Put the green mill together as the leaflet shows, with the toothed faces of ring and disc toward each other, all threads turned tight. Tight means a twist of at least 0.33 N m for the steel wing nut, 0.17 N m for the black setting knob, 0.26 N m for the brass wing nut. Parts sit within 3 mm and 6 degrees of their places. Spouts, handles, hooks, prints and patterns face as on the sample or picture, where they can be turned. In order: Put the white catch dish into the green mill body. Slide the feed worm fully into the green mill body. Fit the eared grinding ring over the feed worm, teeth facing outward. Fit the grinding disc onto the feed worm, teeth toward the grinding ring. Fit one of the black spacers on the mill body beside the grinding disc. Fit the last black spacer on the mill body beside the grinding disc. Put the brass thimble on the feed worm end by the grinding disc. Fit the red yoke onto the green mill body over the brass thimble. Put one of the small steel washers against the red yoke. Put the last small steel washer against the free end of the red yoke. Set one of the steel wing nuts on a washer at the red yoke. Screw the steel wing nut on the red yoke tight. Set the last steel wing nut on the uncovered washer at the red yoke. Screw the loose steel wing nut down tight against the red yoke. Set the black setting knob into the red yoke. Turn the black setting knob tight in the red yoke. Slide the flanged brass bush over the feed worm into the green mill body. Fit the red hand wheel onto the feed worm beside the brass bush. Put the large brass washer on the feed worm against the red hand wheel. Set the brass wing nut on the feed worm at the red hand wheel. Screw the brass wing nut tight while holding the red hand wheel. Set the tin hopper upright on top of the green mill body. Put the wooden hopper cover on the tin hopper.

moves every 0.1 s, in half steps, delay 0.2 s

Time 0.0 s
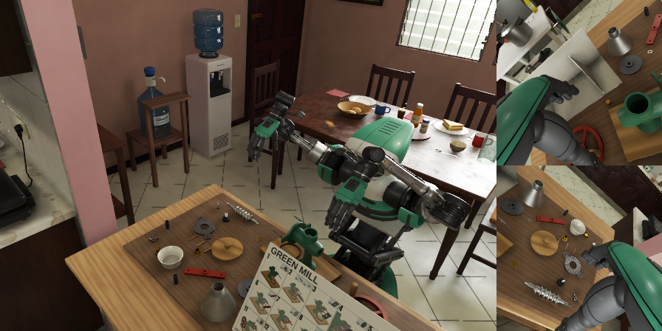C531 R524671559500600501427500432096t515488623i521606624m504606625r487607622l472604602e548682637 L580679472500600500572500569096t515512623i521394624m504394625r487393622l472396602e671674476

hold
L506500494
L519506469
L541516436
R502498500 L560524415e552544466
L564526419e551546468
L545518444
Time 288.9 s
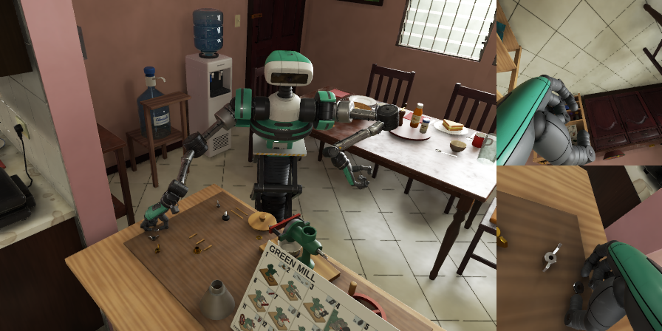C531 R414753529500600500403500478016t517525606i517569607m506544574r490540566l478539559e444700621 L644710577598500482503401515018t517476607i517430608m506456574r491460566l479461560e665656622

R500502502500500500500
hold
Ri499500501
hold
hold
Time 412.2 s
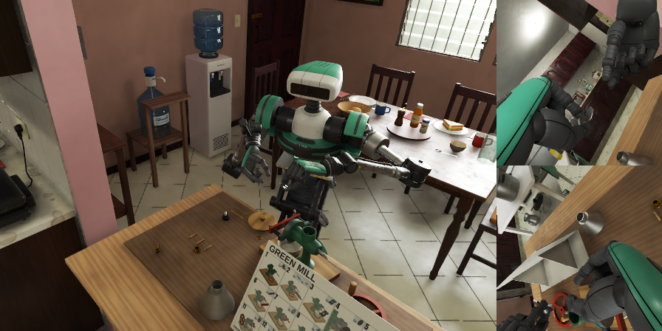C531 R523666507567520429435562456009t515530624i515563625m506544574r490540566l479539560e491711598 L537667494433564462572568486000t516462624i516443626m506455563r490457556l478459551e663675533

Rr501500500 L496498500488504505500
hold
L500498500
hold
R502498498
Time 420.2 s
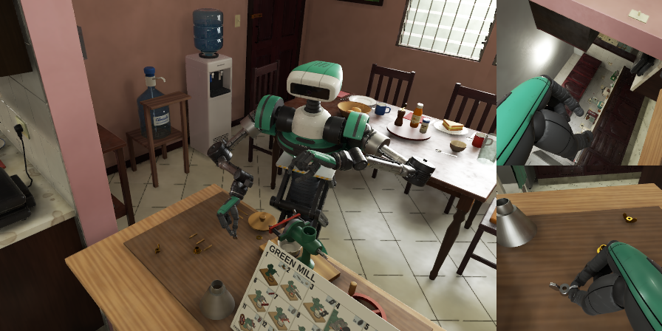C531 R491737510524581446408500460000t515539624i517552626m506545563r490543556l478541551e473713625 L545659498429557459569569477013t515473624i515434626m507457574r490460566l478461559e670675538

hold
R502498500
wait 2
R500508500
R502516500
R502520500
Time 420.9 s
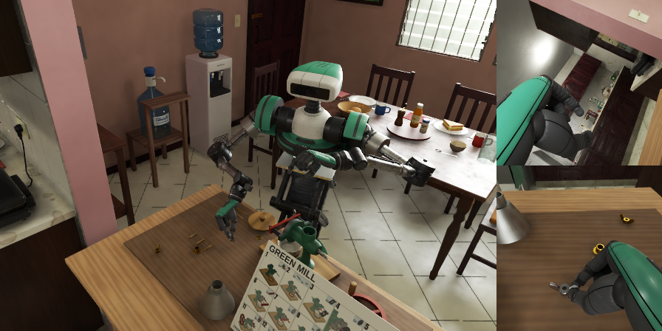C531 R491738510523581446408500460000t515539624i517552626m506545563r490543556l478541551e473713626 L545659498429557459569569477013t515473624i515434626m507457574r490460566l478461559e670675537

R502520498
R500520498
R500520498
R500520500
R502520500
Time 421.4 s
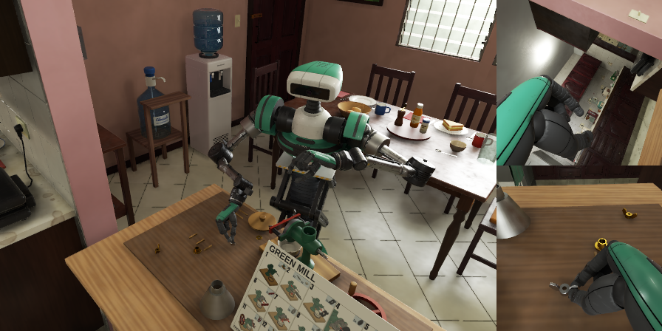C531 R491743509523581446408500460000t515539624i517552626m506545563r490543556l478541551e474715626 L545659498429557459569569477013t515473624i515434626m507457574r490460566l478461559e670675537

R500512500
hold
hold
hold
Rt503511496i502489496
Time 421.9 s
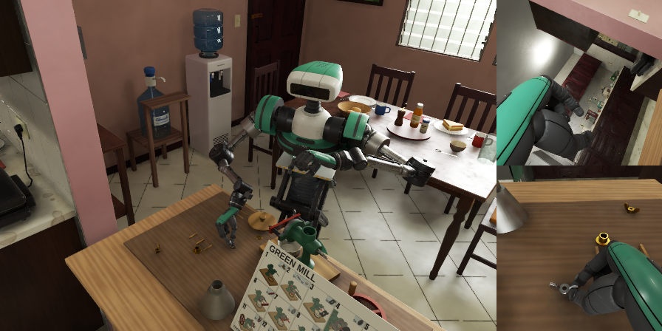C531 R491746509523581446408500460000t515539624i517552626m506545563r490543556l478541551e475716627 L545659498429557459569569477013t515473624i515434626m507457574r490460566l478461559e670675537

Rt501500500i500499500
Rt500499500i500501500
Rt500498500i500501500
Rt500498500i500502500
Rt500499500i499504500
Rt501493499i498514499m500499504r500498503l500499502
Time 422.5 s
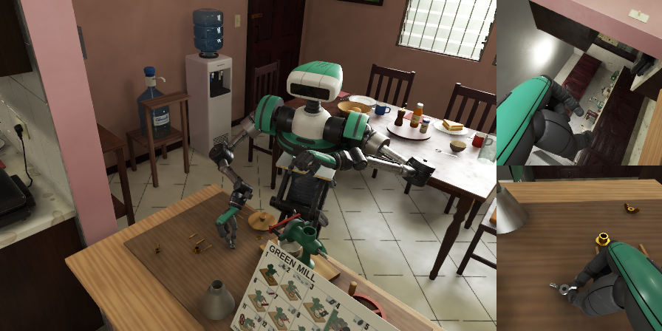C531 R491746509523581446408500460000t514535625i517552626m506545563r490543556l478541551e475716627 L545659498429557459569569477013t515473624i515434626m507457574r490460566l478461559e670675537

Rt501492499i497519499m500499507r500497504l500498505
Rt501495500i499511498m500498505r500500505
Rt500500501i500502500m500500506r500500503
Rm500500505r500500502l501500502
Rt500502500m500501504r500500502
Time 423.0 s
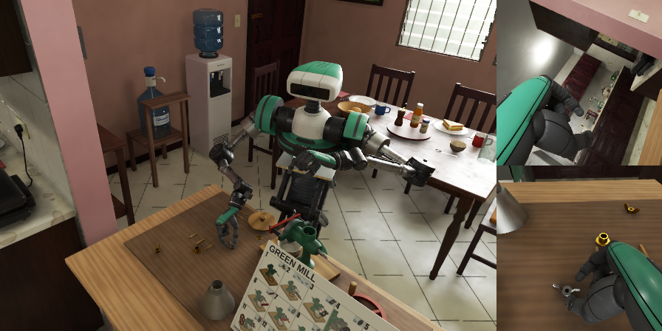C531 R491746509523581446408500460011t515528624i515566625m506543570r490541561l478539556e475716627 L545659498429557459569569477013t515473624i515434626m507457574r490460566l478461559e670675537

Ri500498500r500500502l501500502
Rr500500502l500500502
Rr500500502
R500492502r500500502l500500501
R498480506
R494462510r500499501
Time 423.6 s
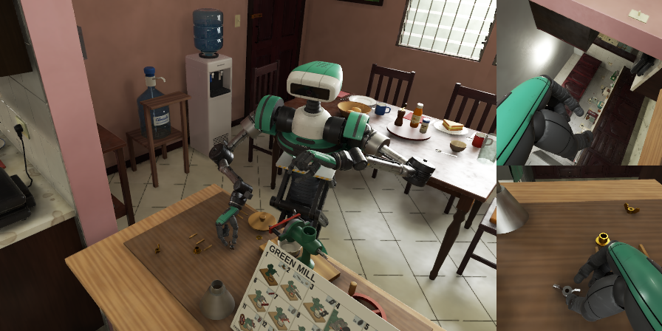C531 R492745510523581446408500460008t515531624i515563625m506544574r490541565l478539559e475716627 L545659498429557459569569477013t515473624i515434626m507457574r490460566l478461559e670675537

R493448516r500499501e482480507
R495452514500500502500e482480505
R498474508
R500494502500500500500
hold
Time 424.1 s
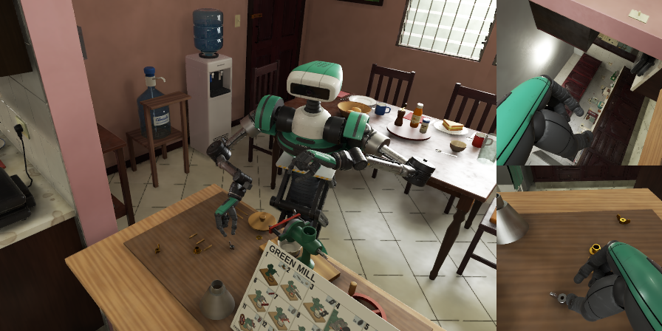C531 R490736512522581446408499460008t515531624i515563625m506544574r490540566l478539559e472712628 L545659499429557459569569477013t515473624i515434626m507457574r490460566l478461559e670675537

hold
Rt500499500i500502500m500500501
Rt499490502i500513502m499501512
Rt499475502i502526502m498513534
Rt500464500i505534500m498542547
Rt501468497i507528497m500554537
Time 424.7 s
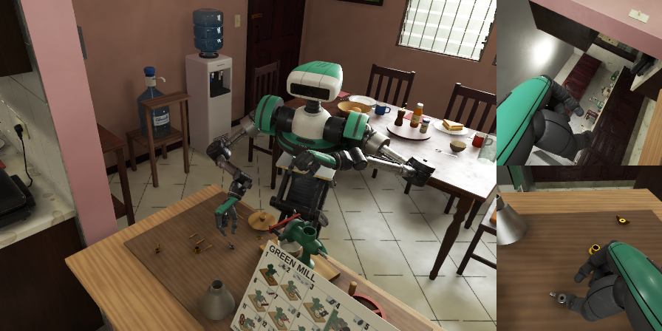C531 R490736512523581446408499460026t515520626i516577628m506545589r490540566l478539559e472712628 L545659498429557459569569477013t515473624i515434626m507457574r490460566l478461559e670675537

Ri506517496m502548516
Ri504507498m502527502
Rt500497499
hold
R498492502t500505501i500494501m500493500
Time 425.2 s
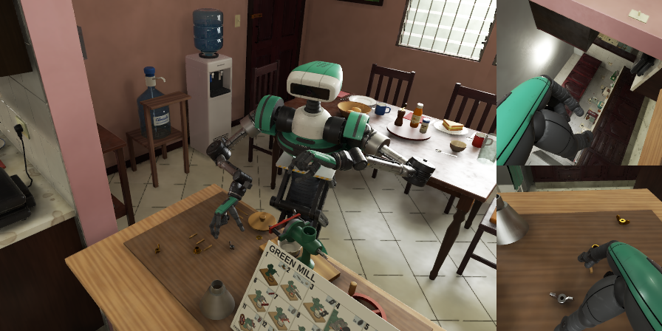C531 R490736512523581446408499460096t515489623i523604625m506605626r490540566l478539559e472712628 L545659498429557459569569477013t515473624i515434626m507457574r490460566l478461559e670675537

R498478506t500511501i500488501m500488500
R496476508t500515501i500488501m500488500
R498486504t500513500i500490500m500488500
Rt499512500i500489500m500488500
Rt499513500i500490500m500488500
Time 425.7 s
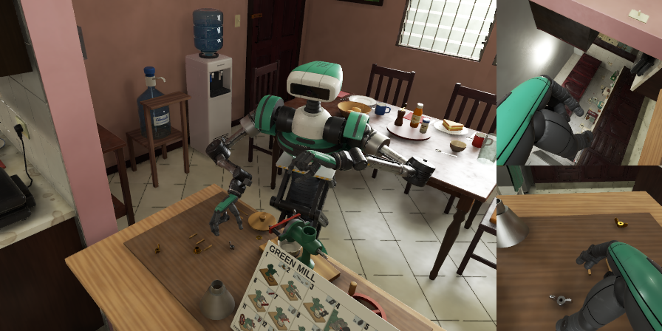C531 R490732513523581446408499460074t516503624i524592626m506592625r490540566l478539559e471711628 L545659498429557459569569477013t515473624i515434626m507457574r490460566l478461559e670675537

Rt500513500i500490500m500488500
Rt500511500i500489500m500488500
Rt500509500i500488500m500489500
Rt500502499i500498499m500498499
Rt500499500i500497500m500499500
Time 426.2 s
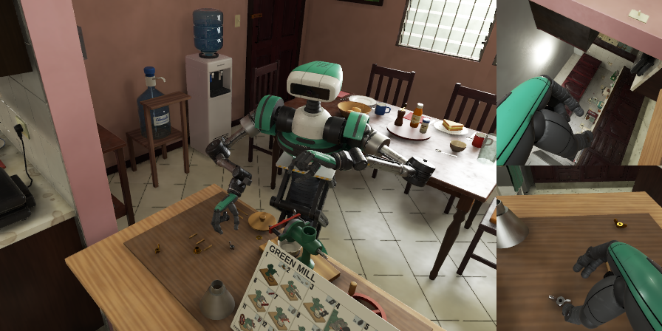C531 R490732513523581446408499460038t515520625i524574626m506573626r490540566l478539559e471711628 L545659498429557459569569477013t515473624i515434626m507457574r490460566l478461559e670675537

Rt500502500i500497500m500498500
Rt501507499i500494499m500495499r500500499
Rt500501500i500498500m500499500r499500500
Rt500502500i500499500m500499500r499500500
Rt500507498i499496499m500496499r500500498l501500499
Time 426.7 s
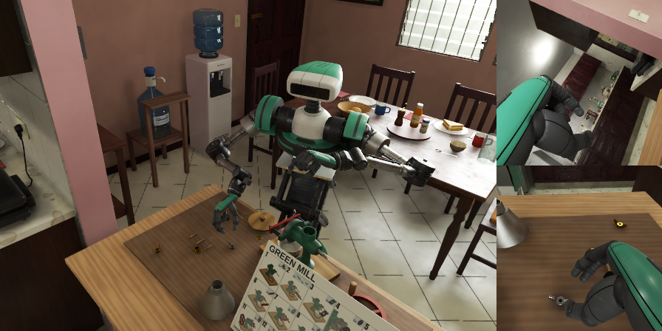C531 R490732513523581446408499460030t515524624i524569625m506570625r490540566l478539559e471711628 L545659498429557459569569477013t515473624i515434626m507457574r490460566l478461559e670675537

Rt500500501i500501500m500500501r501500500l501500500
R500494500i500502500m500501500 L500496502
R502482500t500496501r500500501l500500501e522510503 L500482502e492504500
R502464500m500501500e540510506 L502464504e486504503
R502450502498500500500e550500506 L502450504e480498503
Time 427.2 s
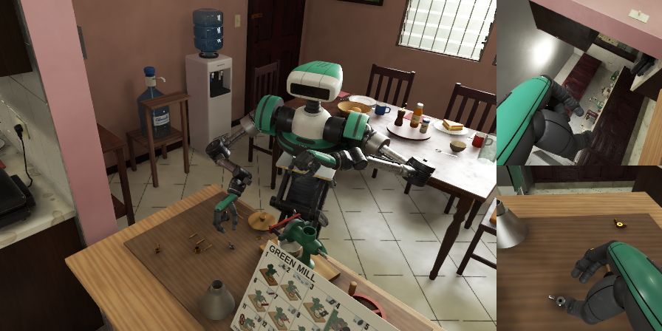C531 R490730513523581446408499460030t515524625i524570625m506569625r490540566l479539559e472712628 L545656499429557459569569477013t515473624i515434626m507457574r490460566l478461559e669675537

R500444504e548492502 L502444504e476492501
R500448502e544488500 L500448500e478488503
R500456500e538480500 L500456498e482484505
R500460498e536476500 L498462498e484480507
R500458498e538476500 L500458498e484478507
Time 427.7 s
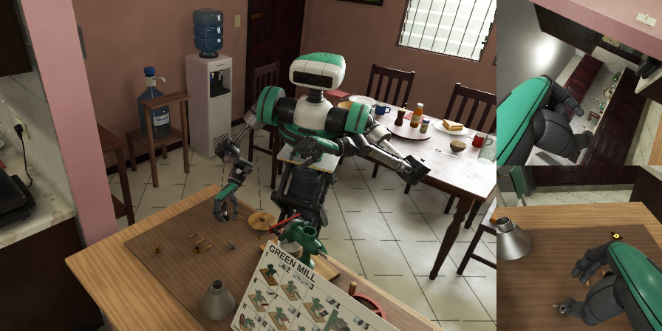C531 R490717513523581446408499460031t515524624i524570625m506570625r490540566l479539559e484710629 L545643499429557459569569477013t515473624i515434626m507457574r490460566l478461559e664673538

R500458500e542478498 L500458498e482480507
R500464502e546480498 L500462500e480484507
R500476500502500500500e550482500 L498474498e482490511
Re548494498 Le484502509
hold
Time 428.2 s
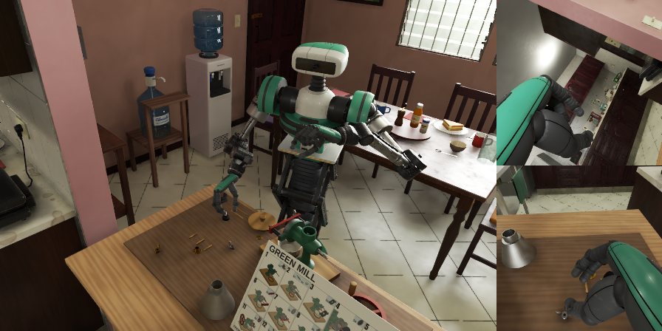C531 R490707513523581446408499460031t515524624i524570625m506570625r490540566l479539559e495704629 L545634499429557459569569477013t515473624i515434626m507457574r490460566l478461559e659668540

hold
hold
hold
R502506500506498504500
R504518500512498507500
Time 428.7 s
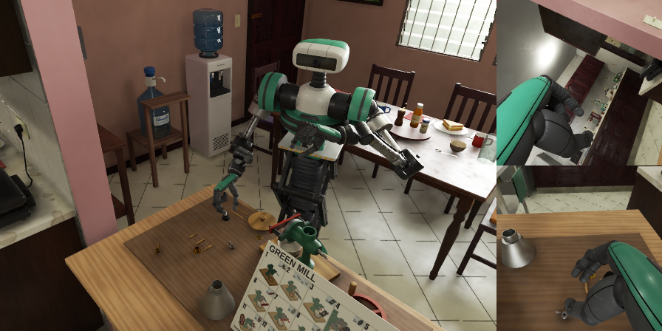C531 R490708513523581446408499460031t515524624i524570625m506570625r490540566l479539559e498704628 L545635498429557459569569477013t515473624i515434626m507457574r490460566l478461559e658669540

R508530498520496509500
R510538494527496513500
R510544494531494515500
R510548494533494514500
R510548494533494514500
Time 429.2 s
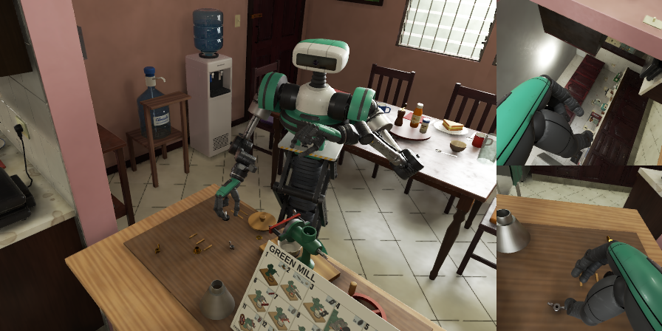C531 R492718513515593466410499456031t515524624i524570625m506570625r490540566l479539559e498702623 L545634498429557459569569477013t515473624i515434626m507457574r490460566l478461559e658669540

R510548494533494514500
R510548494531494515500
R512544493529494515500e504480462
R510536496525496513500e498478466
R506526498518498509500e497480474
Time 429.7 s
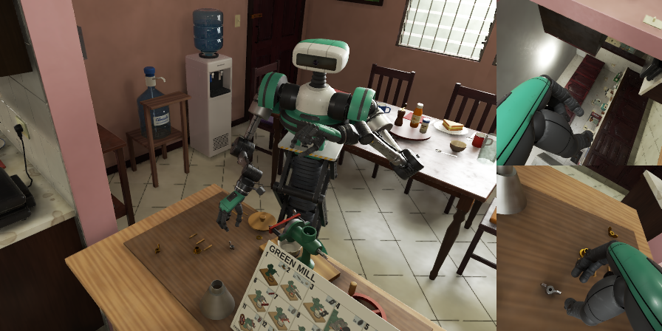C531 R494731512503600494413500451031t515524624i524570625m506570625r490540566l479539559e501698613 L545634498429557459569569477013t515473624i515434626m507457574r490460566l478461559e658669540

R502514500
hold
R500500500500500500500
hold
R500498500
R500502498
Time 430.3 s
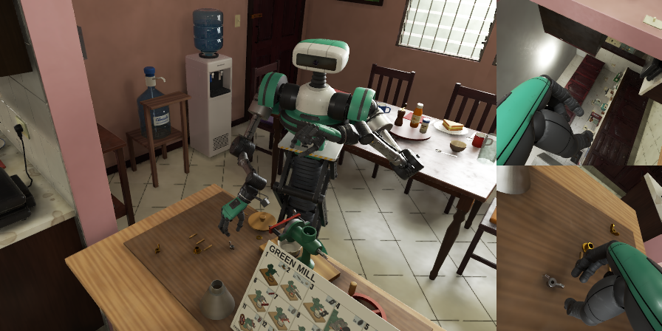C531 R494734512500600500413500451031t515524624i524570625m506570625r490540566l479539559e500695609 L545634499429557459569569477013t515473624i515434626m507457574r490460566l478461559e658669540

R498516492
R497532482
R497550472500502500500
R499560470
R499554480
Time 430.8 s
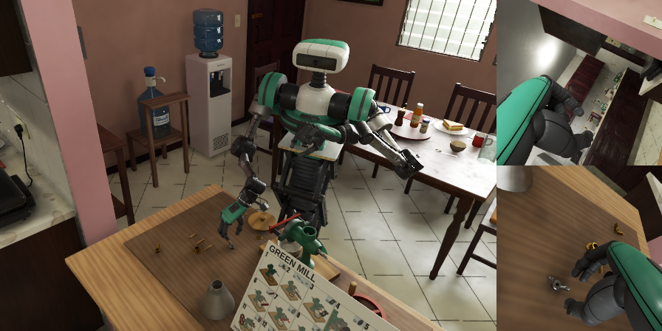C531 R494740508500600500413500451031t515524624i524570625m506570625r490540566l479539559e503695606 L545634499429557459569569477013t515473624i515434626m507457574r490460566l478461559e658669540

R500540492
R500520498
hold
R500506502
hold
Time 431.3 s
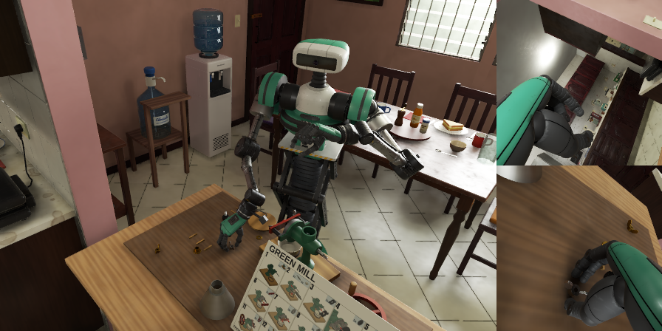C531 R494748506500600499413500452031t515524624i523569625m506570625r490540566l479539559e506694604 L545634499429557459569569477013t515473624i515434626m507457574r490460566l478461559e658669540

hold
R500500502i501501501
R500496502
hold
R500496500
Ri500499500
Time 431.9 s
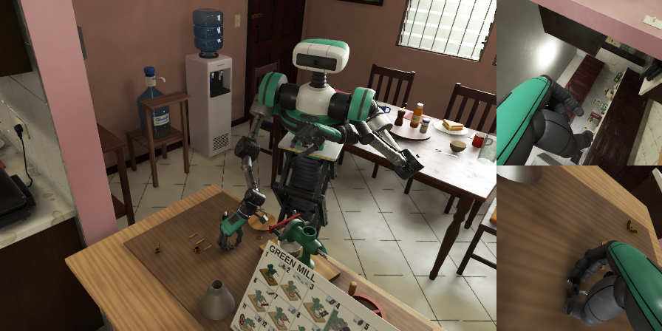C531 R494748506500600500412500452031t515524624i524570626m506570625r490540566l479539559e506694604 L545634498429557459569569477013t515473624i515434626m507457574r490460566l478461559e658669540

hold
Rt500502500i499495499m500497500
Rt500504500i499493499m500495500
Rt500504500i500494500m500495500
Rt500504500i500496500m500495500
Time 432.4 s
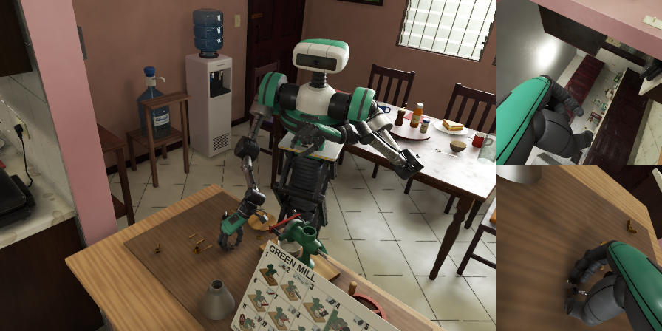C531 R494747506500600500412500452026t515526624i524566625m506567625r490540566l479539559e506694604 L545634498429557459569569477013t515473624i515434626m507457574r490460566l478461559e658669540

Rt500504500i500496500m500495500
Rt500504500i500495500m500495500
Rt500504500i500495500m500495500
Rt500504500i500495500m500495500
Rt500502500i500494500m500495500
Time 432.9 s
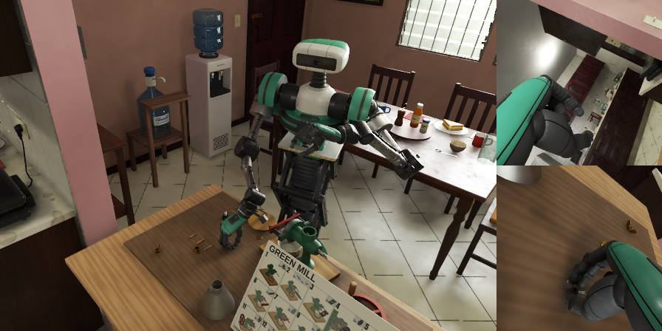C531 R494747506500600500412500452014t515531624i524559625m506560625r490540566l479539559e506694604 L545634498429557459569569477013t515473624i515434626m507457574r490460566l478461559e658669540

Ri500499500m500499500
Rt500507498i499498498m500498498r500500499l500500499
Rt501512497i499497498m500497498r500500497l500500497
Rt501513496i499495498m500495497l501500497
Rr500500497
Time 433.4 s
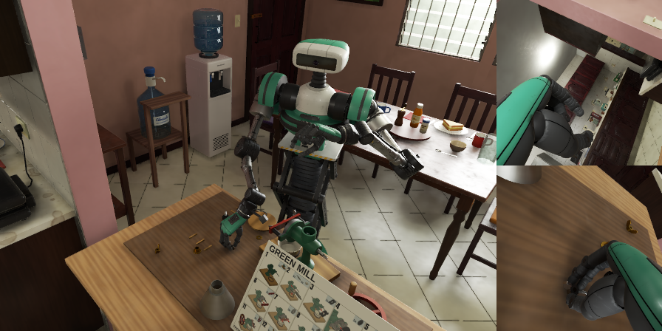C531 R494747506500600500412500452010t515533624i524557625m506558625r490540565l478539558e506694604 L545634498429557459569569477013t515473624i515434626m507457574r490460566l478461559e658669540

Ri499494498m500493497r500500497l501501498
Rl501500498
Rr500500497l500500498
R500498500t502511497r500500497l500500498
R500490500
